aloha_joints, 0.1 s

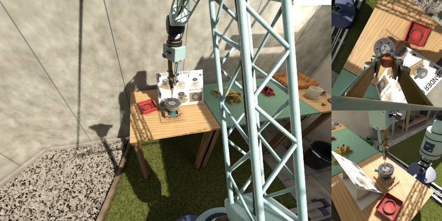R joints 0 34 90 0 56 -116, 849 -5 314, 0 0 -100, 90 43 0, 31. Torso joints 162. Base. Camera 62 194 778, 73 -14 -67, -19 -98 0
[0.006, 0.602, 1.566, 0.000, 0.972, -2.022, 0.18, 0.162, 0.000, 0.000, 0.000]

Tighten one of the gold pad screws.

[0.005, 0.602, 1.565, 0.000, 0.976, -2.019, 0.01, 0.162, 0.000, 0.000, 0.000]
